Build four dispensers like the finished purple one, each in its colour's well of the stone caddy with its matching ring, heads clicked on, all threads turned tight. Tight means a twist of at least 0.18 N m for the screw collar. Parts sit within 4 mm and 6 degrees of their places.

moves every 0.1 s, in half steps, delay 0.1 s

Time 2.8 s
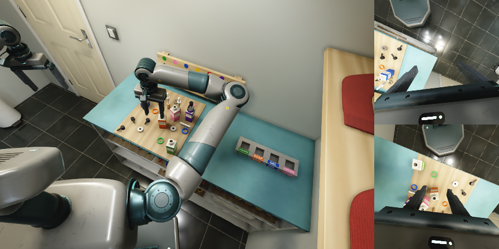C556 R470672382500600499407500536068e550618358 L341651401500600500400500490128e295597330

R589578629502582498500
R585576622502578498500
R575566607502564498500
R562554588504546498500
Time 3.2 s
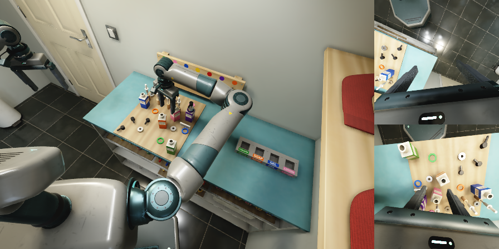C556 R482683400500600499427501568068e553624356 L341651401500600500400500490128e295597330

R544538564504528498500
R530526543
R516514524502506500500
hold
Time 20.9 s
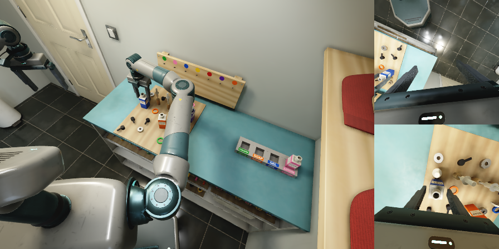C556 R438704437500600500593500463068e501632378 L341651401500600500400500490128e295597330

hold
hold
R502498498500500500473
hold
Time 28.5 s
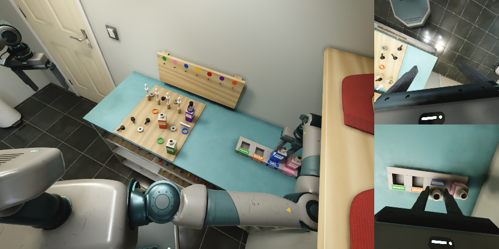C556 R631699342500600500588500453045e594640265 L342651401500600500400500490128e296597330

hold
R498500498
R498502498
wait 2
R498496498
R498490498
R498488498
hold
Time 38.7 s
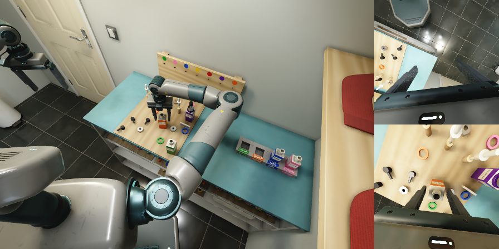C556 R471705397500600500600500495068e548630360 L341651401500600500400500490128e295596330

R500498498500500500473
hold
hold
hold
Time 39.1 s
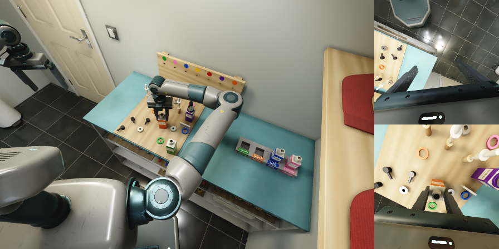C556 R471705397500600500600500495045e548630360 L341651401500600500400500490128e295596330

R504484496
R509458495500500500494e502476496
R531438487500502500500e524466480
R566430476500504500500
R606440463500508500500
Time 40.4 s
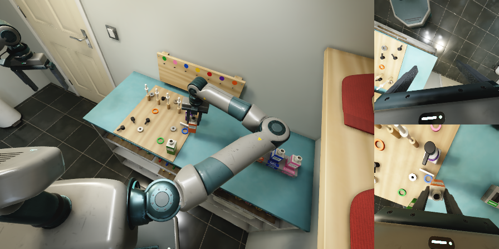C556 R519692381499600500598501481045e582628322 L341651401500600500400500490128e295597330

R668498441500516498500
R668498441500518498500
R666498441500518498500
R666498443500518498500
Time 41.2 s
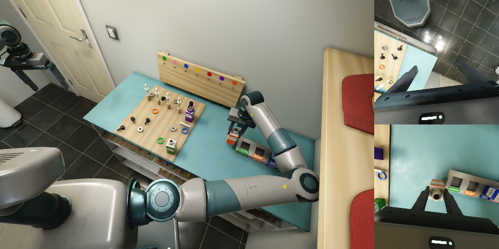C556 R574692363499600500593501463045e594635281 L342651401500600500400500490128e296597330

R660496444500514498500e501514450
R643502449500510498500e499512462
R622510457500508498500
R589518468
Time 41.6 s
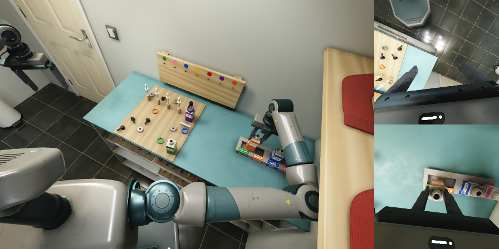C556 R600692355499600500590501456045e594638270 L342651401500600500400500490128e296597330

R556522481
R527520488
R510512495
hold
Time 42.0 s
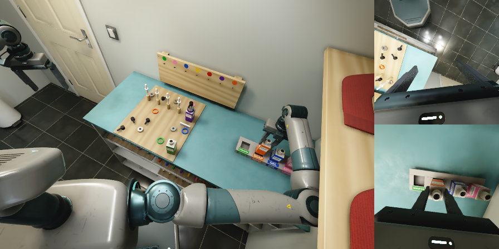C556 R612696351500600500589500454045e594639267 L342651401500600500400500490128e296597330

hold
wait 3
R496496500
hold
R496494500
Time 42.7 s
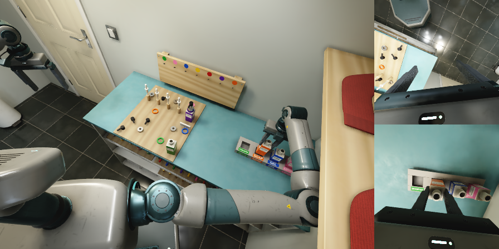C556 R612697351500600500589500454045e594639267 L342651401500600500400500490128e296597330

hold
hold
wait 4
R498500498
R498504498
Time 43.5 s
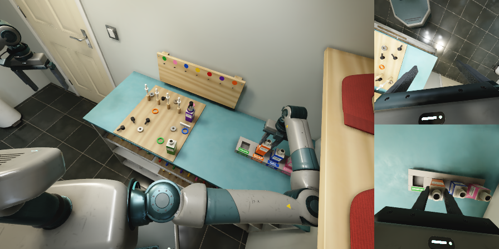C556 R612696351500600500589500454045e594639268 L342651401500600500400500490128e296597330

R498508498
R498512498
R498512498
R498512498
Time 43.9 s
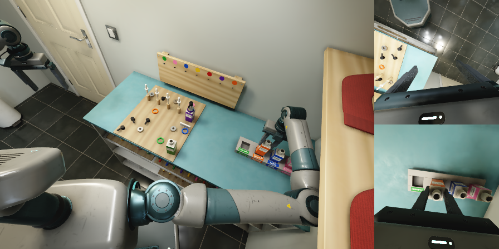C556 R612698351500600500589500454045e594639267 L342651401500600500400500490128e296597330

R498512498
R498512498
R498512498
R498512498
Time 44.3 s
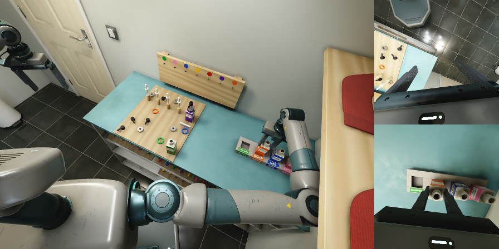C556 R612700351500600500589500454045e594639267 L342651401500600500400500490128e296597330

R498512498
R498512498
R498512498
R498512498
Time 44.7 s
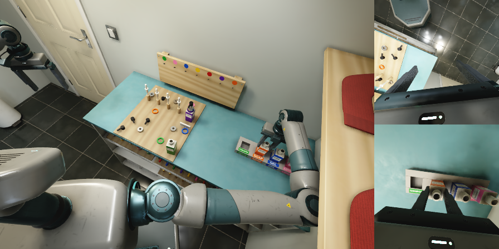C556 R612703351500600500589500454045e594639267 L342651401500600500400500490128e296597330

R498508498
R498504498
hold
hold
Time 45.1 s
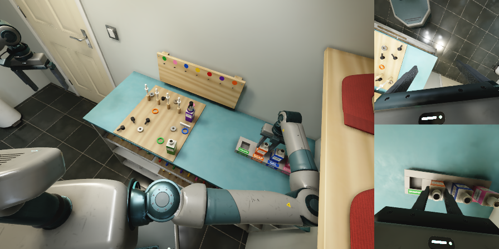C556 R612705351500600500589500454045e594639267 L342651401500600500400500490128e296597330

hold
R498498498500500500523
hold
hold
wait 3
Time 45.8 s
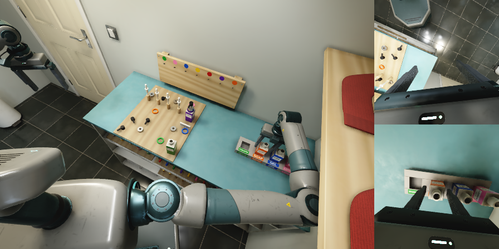C556 R612705351500600500589500454068e594639267 L342651401500600500400500490128e296597330

R498482498
R498458498
R494428497e501500512
R488404499500498500500e501500516
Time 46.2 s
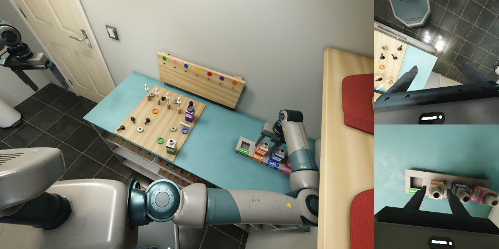C556 R612702351500600500589500454068e594638267 L342651401500600500400500490128e296597330

R462400499e501500514
R428412500500496500500e501496514
R392438498498496500500e501496512
R361462500498494500500e501496510
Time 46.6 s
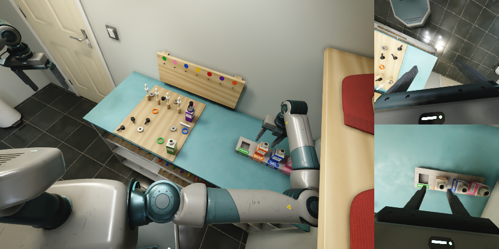C556 R603686351500600501590500456068e594638268 L342651401500600500400500490128e296597330

R343482500500494500500e499500514
R335494499500494500500
R331498501500494502500
R329502501500494502500
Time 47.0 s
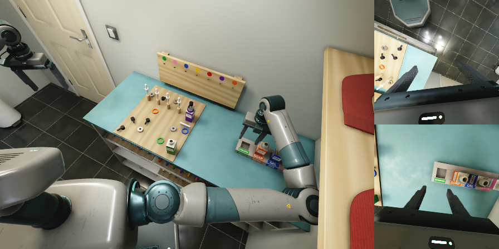C556 R581684352501600501591499458068e594638270 L342651401500600500400500490128e296597330

R327502500500494504500
R327502498500494504500
R327502498498494504500
R327502498498494502500
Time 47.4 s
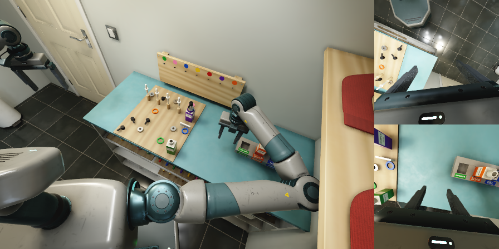C556 R551685352501600501592499462068e594635281 L342651401500600500400500490128e296596330

R327502500500494502500
R327502500500494502500
R327502498500494504500e459466645
R327502499500492504500e444462658
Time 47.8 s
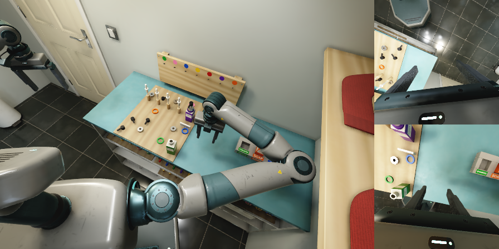C556 R527685353501600501593499464068e592631296 L342651401500600500400500490128e296596330

R331502499e429456662
R339502500498494502500
R356508497
R380516497
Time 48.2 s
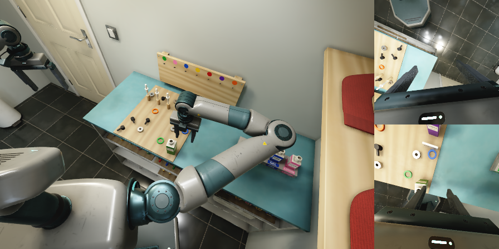C556 R499685354501600500595499468068e578623327 L341651401500600500400500490128e296597330

R412522496500498502500
R444524497
R470522495
hold
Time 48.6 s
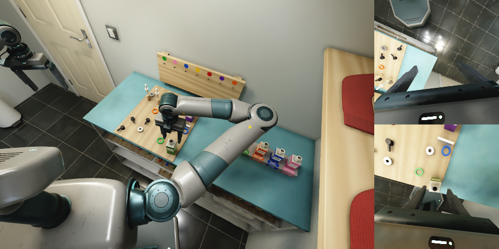C556 R488689354501600500595499469068e571623338 L341651401500600500400500490128e296597330

hold
hold
hold
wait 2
R502500498
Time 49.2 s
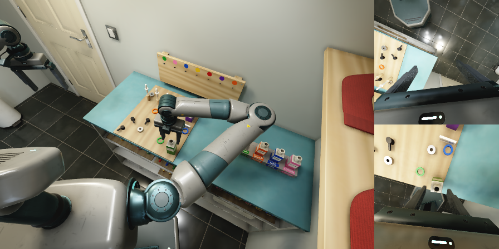C556 R487690353500600500595500469068e570623339 L341651401500600500400500490128e295597330

hold
hold
hold
R502514498
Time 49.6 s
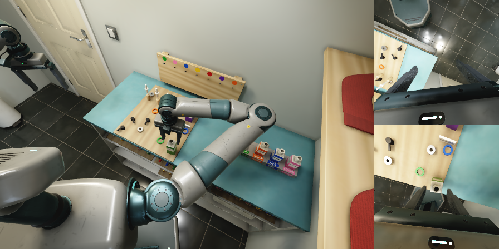C556 R487690353500600500595500469068e570624339 L341651401500600500400500490128e295597330

R502532498
R502554498
R500566498e502530504
R500564498
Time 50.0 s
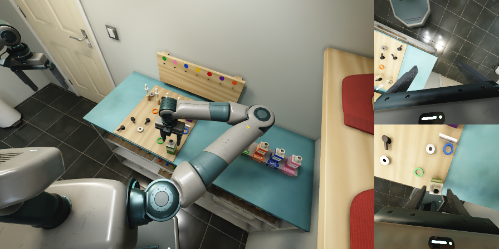C556 R487696354500600500595500469068e571626339 L341651401500600500400500490128e296597330

R500552498
R500532498
hold
hold
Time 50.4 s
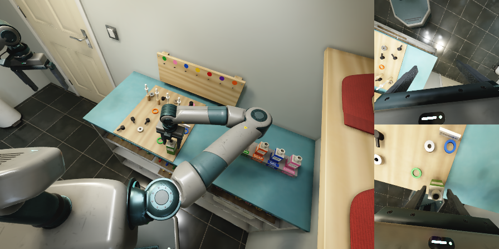C556 R487704354500600500595500469068e571630339 L341651401500600500400500490128e296597330

hold
hold
R498498498500500500473
hold
hold
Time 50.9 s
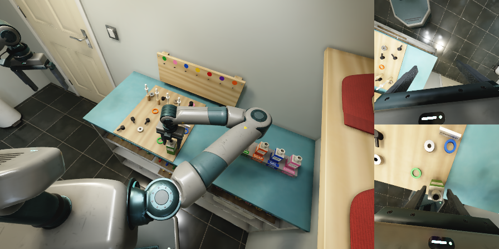C556 R487705354500600500595500469053e571631339 L341651401500600500400500490128e296597330

hold
R502496498
R508476499500500500494
R522456498
R560450501500502500500
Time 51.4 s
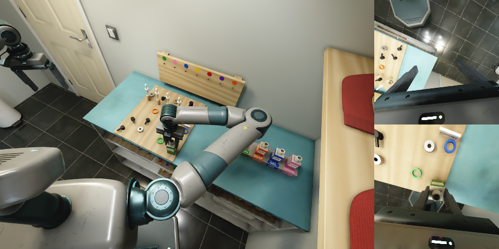C556 R488704354500600500595500469045e571630339 L341651401500600500400500490128e296597330

R600454503500504500500
R638468506500506500500
R660480506500506500500
R672486507500508500500
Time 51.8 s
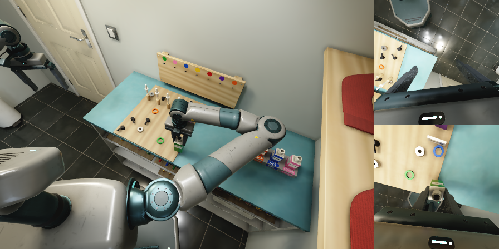C556 R504696355500600500594500467045e584630318 L341651401500600500400500490128e296597330

R676490508500508498500
R676490508500508498500
R676490510502508498500
R678490508500508498500
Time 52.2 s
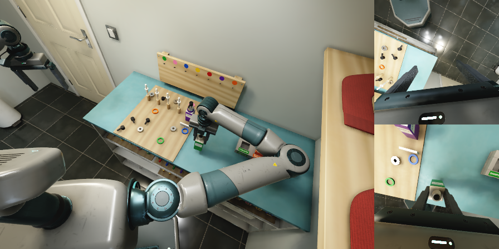C556 R528695356499600500593501463045e591633299 L342651401500600500400500490128e296597330

R678490508500508496500
R678490508500508496500
R676490508500508496500e505512444 Le502502504
R672490509502508498500
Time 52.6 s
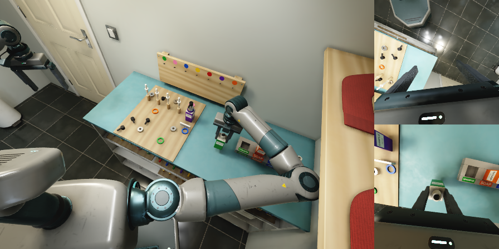C556 R557694358499600499591501459045e594635282 L342651401500600500400500490128e296597330

R662492509502506498500
R640502507
R614510506500502496500
R578518505500502496500
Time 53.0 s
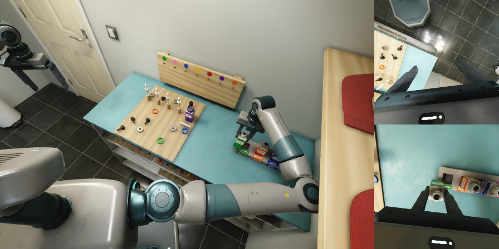C556 R586693360499600500590501456045e594636275 L342651401500600500400500490128e296597330

R544520504
R520514502
R506506501
hold
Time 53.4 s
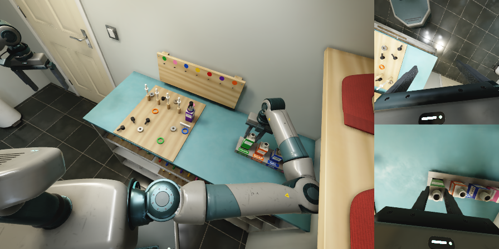C556 R593696360500600500589500455045e594636275 L342651401500600500400500490128e295597330

hold
R498498498
hold
hold
hold
R496496498
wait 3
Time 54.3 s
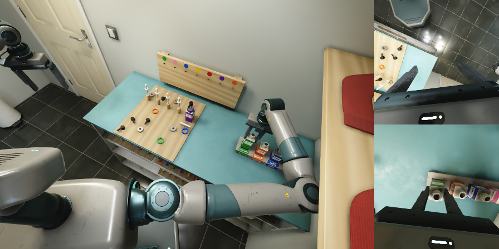C556 R594697360500600500589500455045e594636275 L342651401500600500400500490128e296597330

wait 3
R498498498
R498502498500502500500
R500508500
R500510500
R498512498
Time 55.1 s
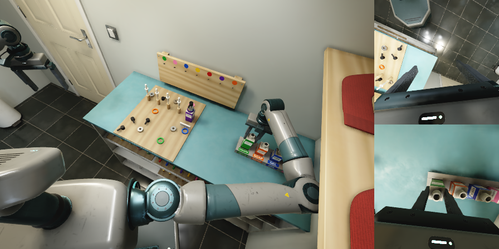C556 R594698361500600500589500454045e594636275 L342651401500600500400500490128e296597330

R498512498
R498512496
R498512498
R498512498
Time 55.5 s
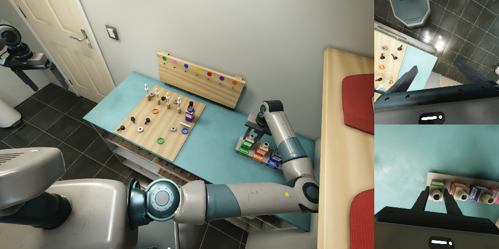C556 R594700361500600500589500454045e594636275 L342651401500600500400500490128e296597330

R498512498
R498512498
R498510498
R498510498
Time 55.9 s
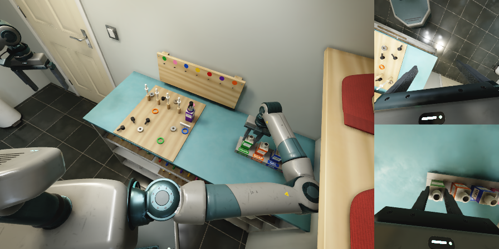C556 R594703361500600500589500454045e594636275 L342651401500600500400500490128e296597330

R498512498
R498510498
hold
hold
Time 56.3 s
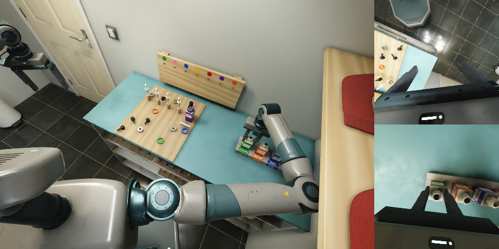C556 R594705361500600500589500454045e594636275 L342651401500600500400500490128e295597330

hold
hold
R498498498500500500515
hold
hold
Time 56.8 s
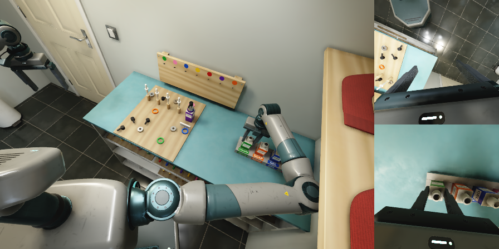C556 R594705361500600500589500454060e594636275 L342651401500600500400500490128e295597330

hold
R498482498
R498456498500498500500
R496428500500490500500
R491408505500478500500
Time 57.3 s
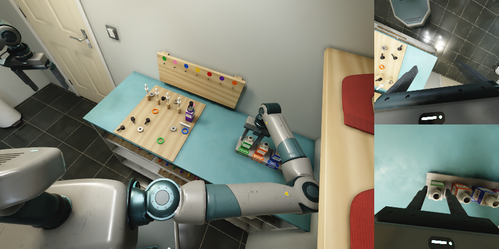C556 R594702361500600500589500455060e594636275 L342651401500600500400500490128e296597330

R476410522500460500500
R454432544500440500500
R427464570500420500500
R407498592500402500500
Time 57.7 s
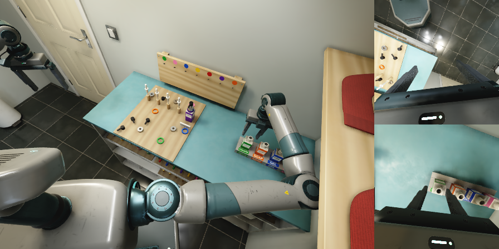C556 R591690364500600500596500472060e594635279 L342651401500600500400500490128e296597330

R394522607500390500500
R387538612500384500500e472486628 Le502502502
R385544614500380500500e464484631
R385544614502380500500
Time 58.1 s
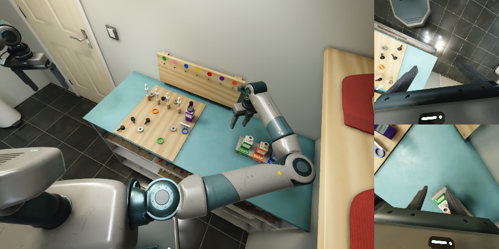C556 R575692380500600499596500529060e591633297 L342651401500600500400500490128e296597330

R385542614502378500500
R385544614502378500500
R385546614502378500500
R385546614502380500500
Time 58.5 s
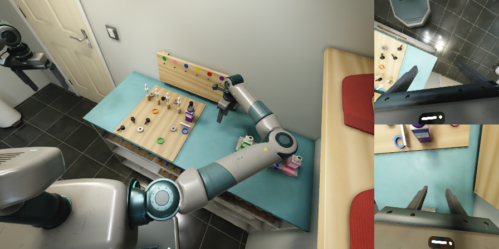C556 R557699399500600499557500582060e584631318 L342651401500600500400500490128e295597330

R385546614502380500500
R385544614502378500500e400512630
R387544612502384500500
R390542607502396500500
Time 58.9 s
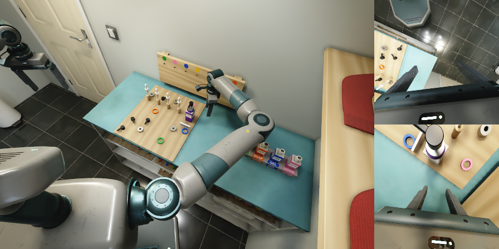C556 R539707418500600499493501600060e571633339 L342651401500600500400500490128e295597330

R401538597502416500500
R416532583502442500500
R436524563502466500500
R456516542502482500500
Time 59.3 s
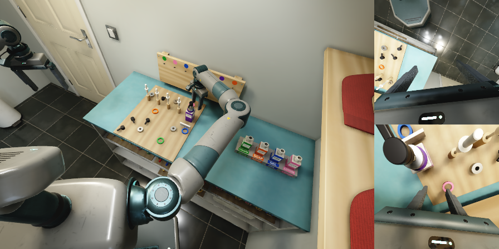C556 R523714434500600499445501584060e554636356 L341651401500600500400500490128e295597330

R474508526
hold
R494500503
hold
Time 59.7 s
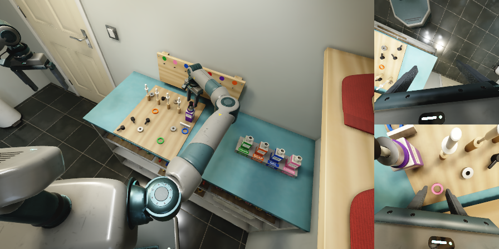C556 R517716440500600500439500579060e547638361 L341651401500600500400500490128e295597330

hold
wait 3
R502498496
hold
hold
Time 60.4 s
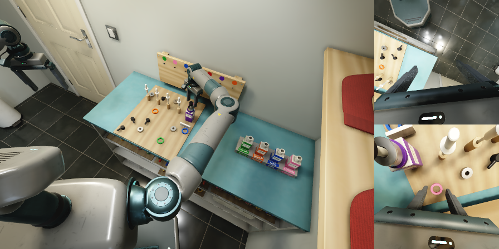C556 R517716441500600500439500579060e547638361 L341651401500600500400500490128e295597330

hold
hold
R502508498
R502518498
R502526498
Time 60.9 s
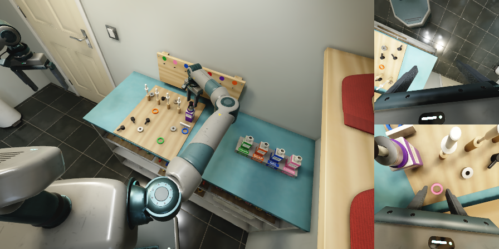C556 R517717440500600500439500579060e547638361 L341651401500600500400500490128e295597330

R500526498
hold
R500508498
hold
